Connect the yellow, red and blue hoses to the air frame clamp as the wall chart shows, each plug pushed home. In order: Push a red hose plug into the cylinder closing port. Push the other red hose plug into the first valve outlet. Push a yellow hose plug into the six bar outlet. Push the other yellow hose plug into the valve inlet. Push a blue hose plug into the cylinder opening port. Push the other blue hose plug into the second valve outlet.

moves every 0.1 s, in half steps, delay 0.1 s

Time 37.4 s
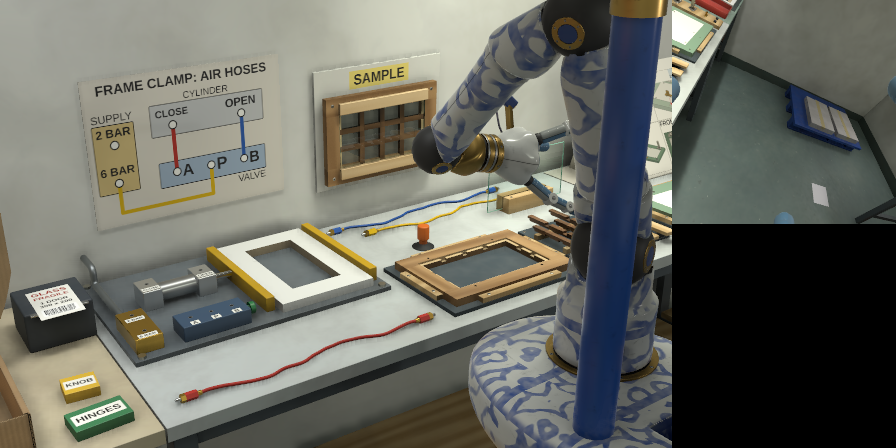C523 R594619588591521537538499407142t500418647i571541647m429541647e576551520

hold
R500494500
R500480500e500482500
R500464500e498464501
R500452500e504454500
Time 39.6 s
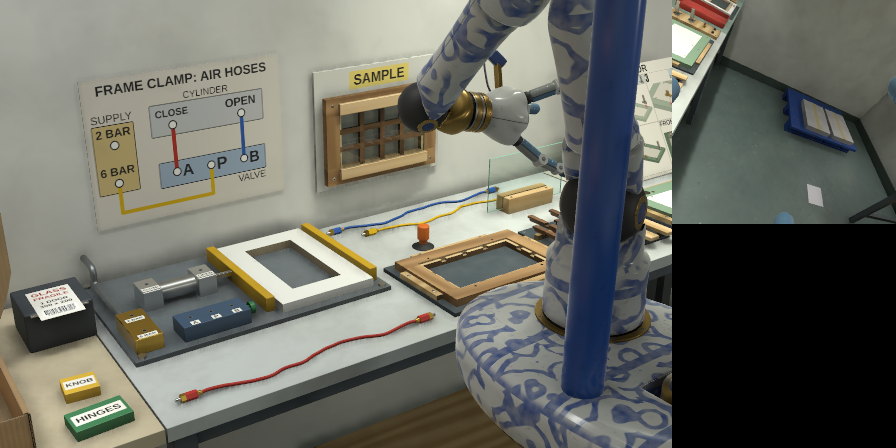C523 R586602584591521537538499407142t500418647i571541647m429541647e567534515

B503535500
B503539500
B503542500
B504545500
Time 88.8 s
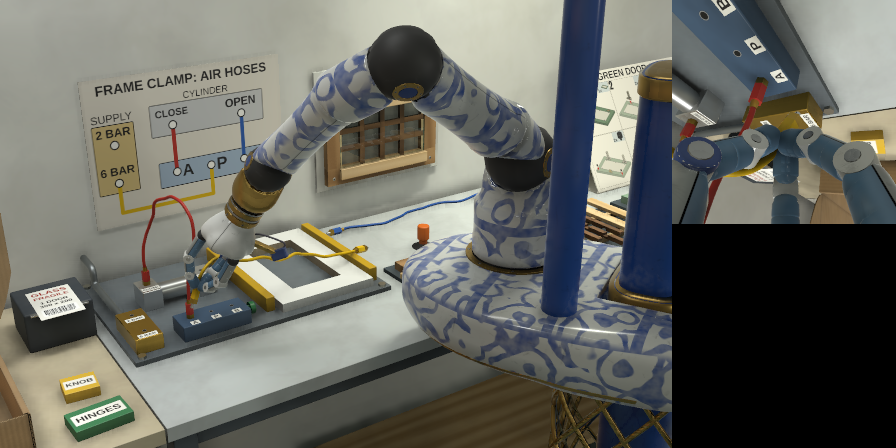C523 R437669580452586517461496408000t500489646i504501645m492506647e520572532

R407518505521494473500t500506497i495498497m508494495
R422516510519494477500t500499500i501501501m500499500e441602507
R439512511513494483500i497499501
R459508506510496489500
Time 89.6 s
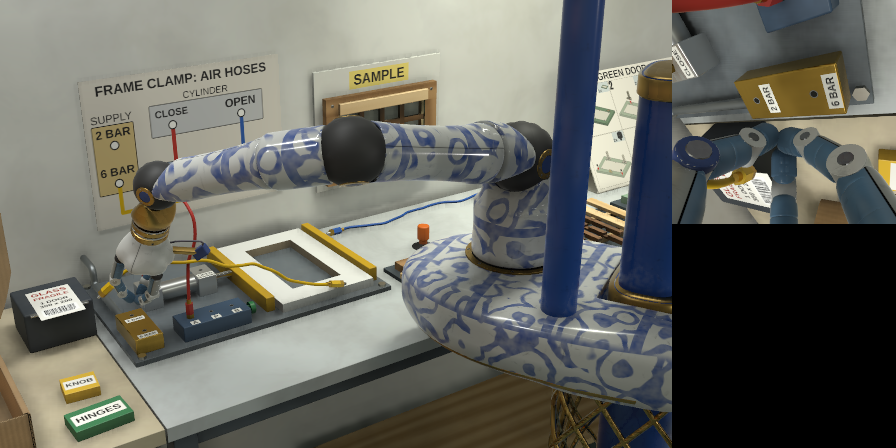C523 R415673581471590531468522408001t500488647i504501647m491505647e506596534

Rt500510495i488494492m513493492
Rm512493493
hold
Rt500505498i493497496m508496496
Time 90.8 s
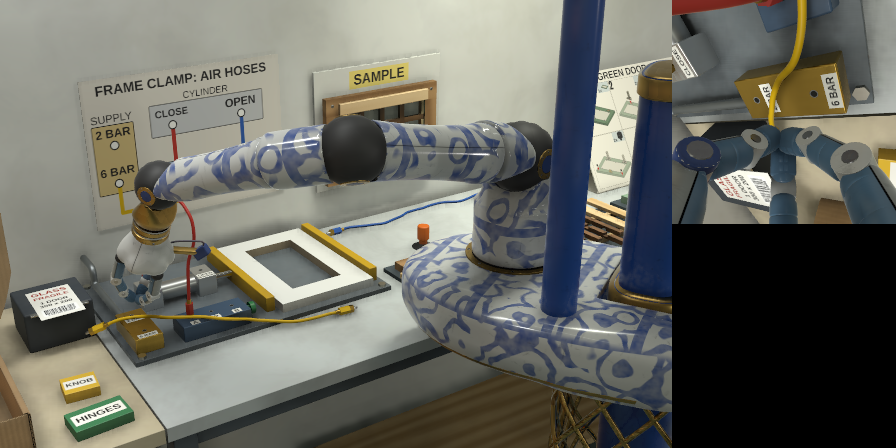C523 R415673581470590531468521408000t500489646i504501646m492504647e506595534

R497498502491522508500t500501499i501502499m500500499
R498498504487530513500t500495500i509506500m494504500
R496498505484534517500t500492501i511507501m492505501
R495498503483538518500t500494501i509505501m493504501
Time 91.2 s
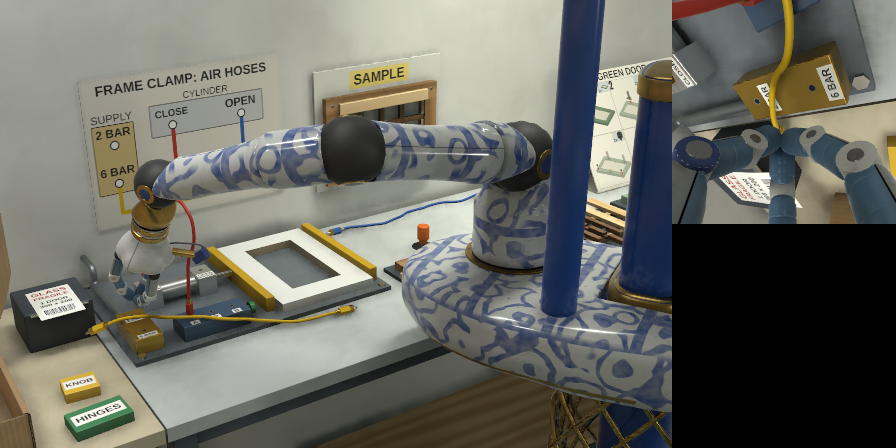C523 R414673582469590530452512413006t500487646i508505646m490505646e505595534

R494498506483542518500t500495501i507504501m495504501
R494498506481544519500t500495500i505503500m495503500e499508498
R494498506479548520500t500491500i508505500m493505500e502508496
R493498504476552522500t500493500e499508498
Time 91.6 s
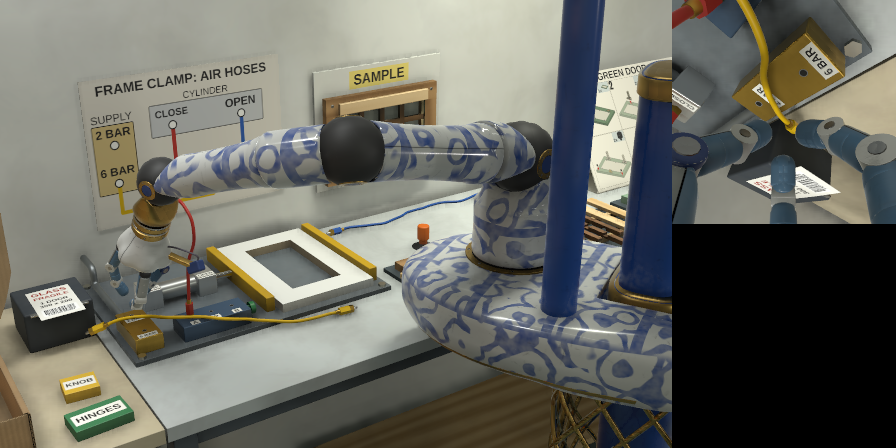C523 R413672583466590527427493432024t500480647i517510647m482509647e505597534

R491498505474556523500
R491498505472558524500t500499500i502501500
R492498507469562526500
R492500507466566525500
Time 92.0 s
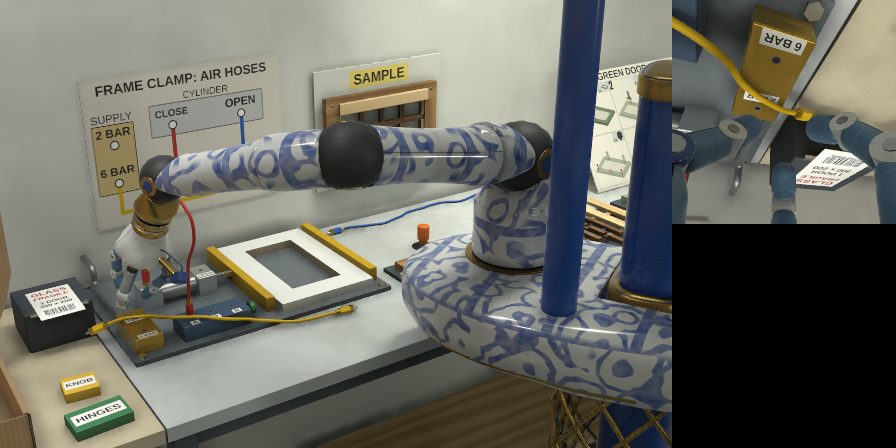C523 R411672583462589524409469472036t500474647i523513647m478513647e505597535

R491500508464568526500e497508502
R490500506463568525500e498508501
R491502505463568525500e497506502
R491504505461566524500e496502505
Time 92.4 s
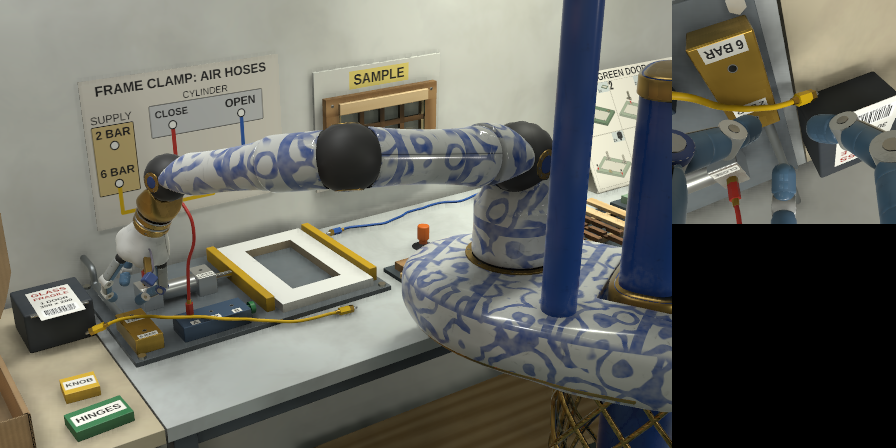C523 R409672585458588520416453529036t500474647i523513647m477513647e504599535

R490504506461566524500
R490504506460566522500
R491504508460566522500
R491504508459568520500e495502508
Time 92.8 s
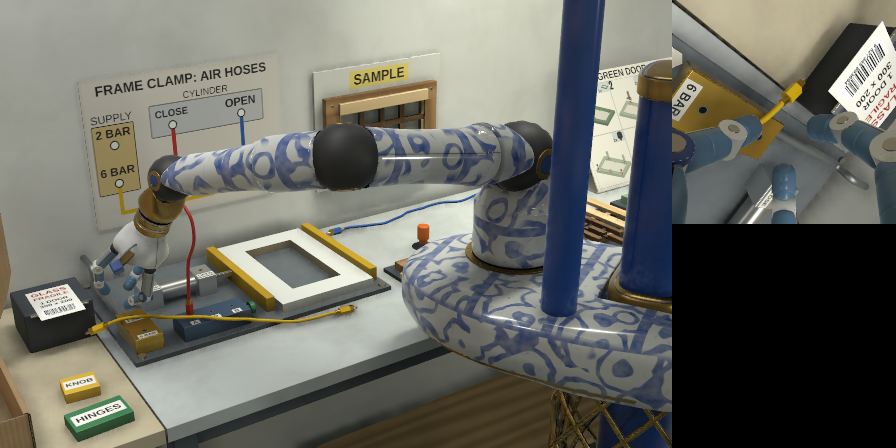C523 R406673586453587516451459577036t500474647i523513647m477513647e503598537

R492506507456566520500e495502508
R491508505456566520500e494502509
R490508506455566518500e493500511
R490510506455564518500
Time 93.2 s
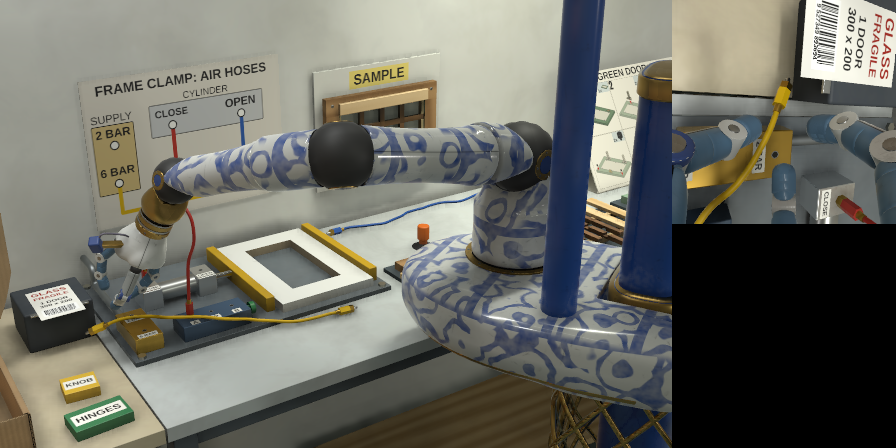C523 R404675587449585513501485599036t500474647i523513647m477513647e501599539

R492510507455562518500
R494508506457558517500
R491508505459554513500e496500509
R491508505461552512500
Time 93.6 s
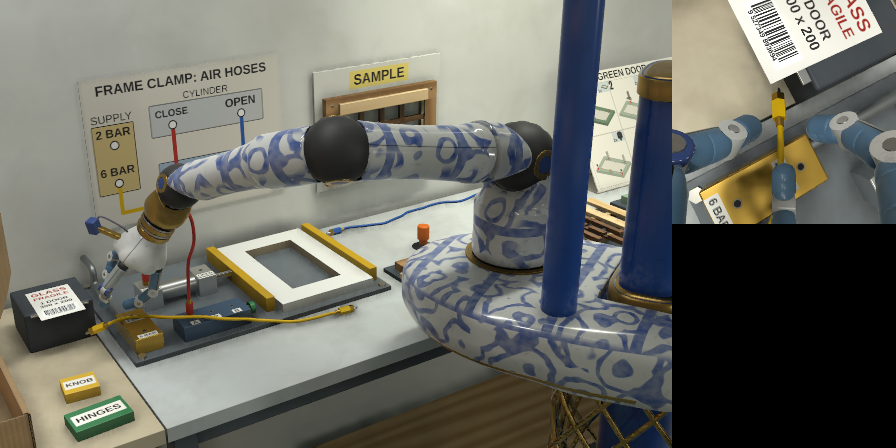C523 R402676588444582509544520588036t500474647i523513647m477513647e500598542

R493510504462548511500
R493508504464544510500
R494508506466540509500
R495506503468536510500
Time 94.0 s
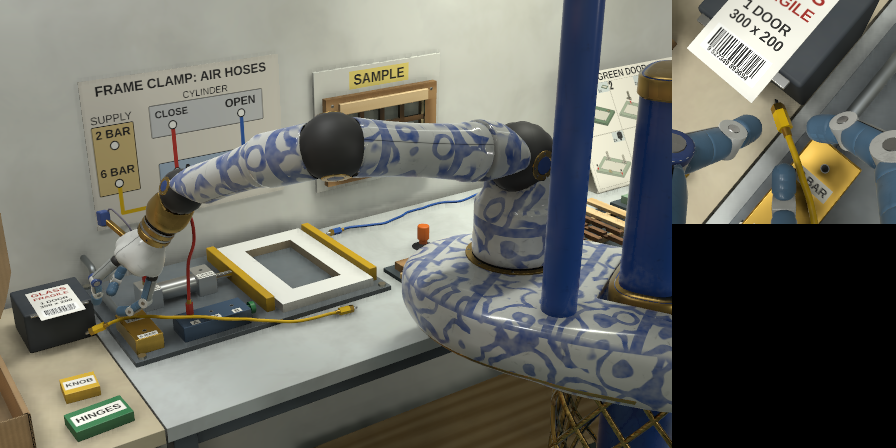C523 R400679589441580506568545558036t500474647i523513647m477513647e499596545

R495506503472534508500e496498509
R495506503474532507500
R497506502475530506500
R499502503481520504500
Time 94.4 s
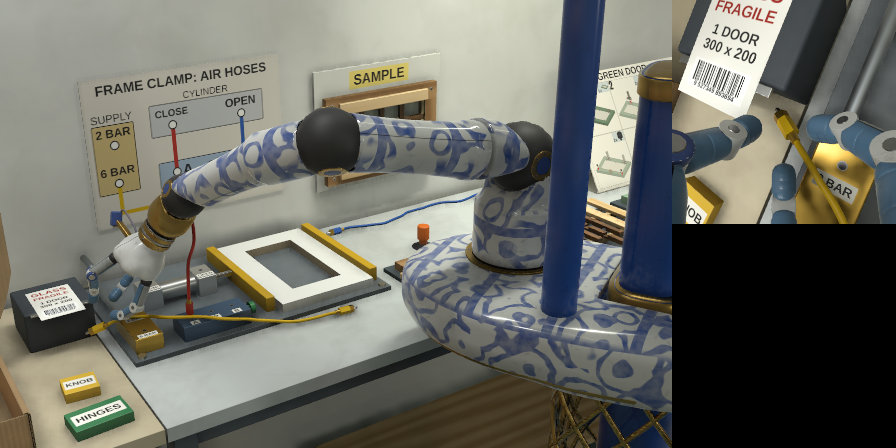C523 R399680590438579505576558529036t500474647i523513647m477513647e498596547

R499500503494508501500
R498500501500502500500
hold
Rt500501500m501499500
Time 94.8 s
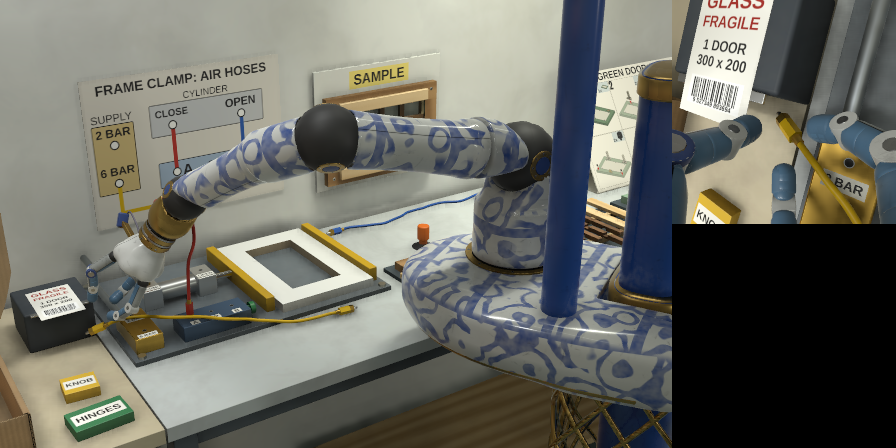C523 R399680590438578505577560520036t500474647i523513647m477513647e498595548

R502504496503502498500t500502499i498499499m503499499
R502508492507506496500t500505498i494496498m507496497
R502510487510510494500t500502500i498499500m502499500
R499514487512512493500t500501500i499499500m502499499
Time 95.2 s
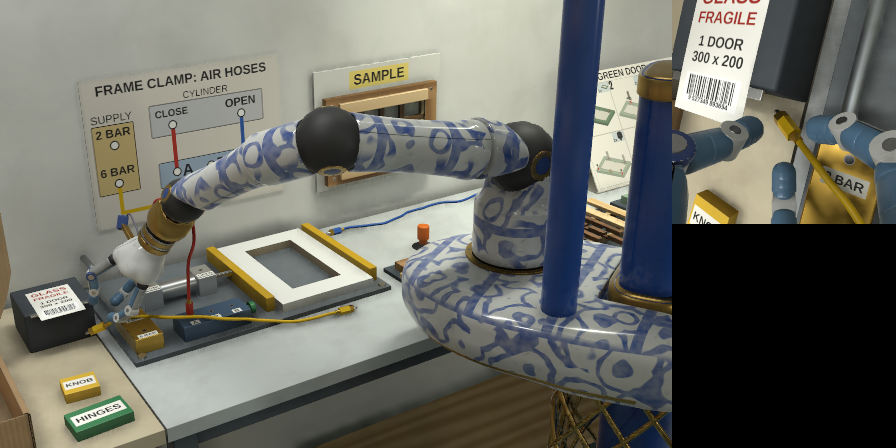C523 R399682589440579509579558520029t500477645i520511645m481511645e498597545

R498518489509508495500t500504499i496498498m505497498
R497518495t500501500i499500500m501499500
R498512501502502499500t500503499i496498499m504498499
Rt500497501i502501502m496502502
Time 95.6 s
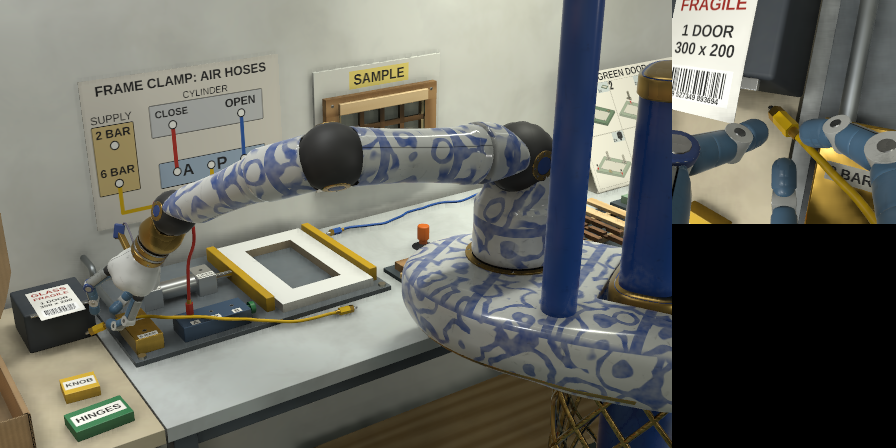C523 R399685588443581516582554519024t500479645i518510645m484509645e499602543

Rt500498501
hold
Rt500499501i501500501m499501501
R501504502i499500500
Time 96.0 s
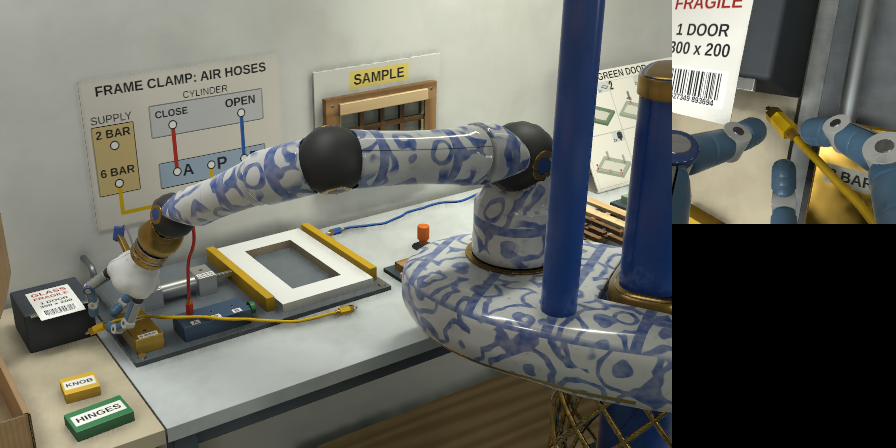C523 R399686588443581516582554519028t500477646i519511647m481511646e499602543

R502510503500498500500t500504499i495497498m505497498
R501514506t500503500i497498500m502498500
R500514504t500505500i496498500m504497500e497512502
R499514503499500498500t500504500e499518498
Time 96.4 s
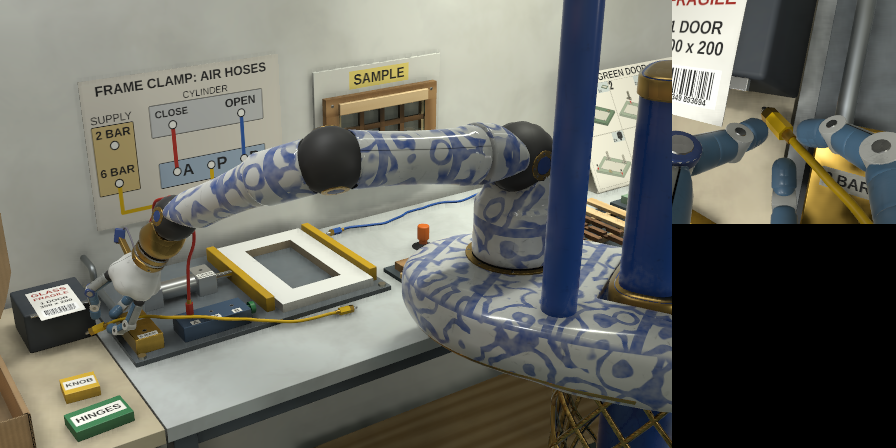C523 R399687588443581516582554520021t500480646i515507645m483509646e498603544

R499514503t500505500i497501501m504498500e498514501
Rt500505500i497502502m504498500e499504503
R501508502t500504500i497503502m504498500
Rt500505500i497504502m505498500
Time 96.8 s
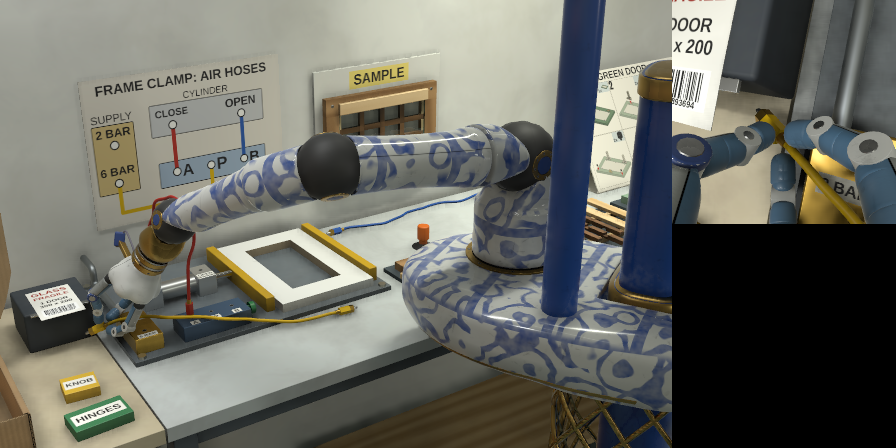C523 R399689589443581516582554520011t500486647i512501645m487507647e498604544

Rt500505500i496503501m505498500
Rt500505500i495503501m505498500
Rt500505500i495503501m505498500
Rt500506500i494503501m506498500
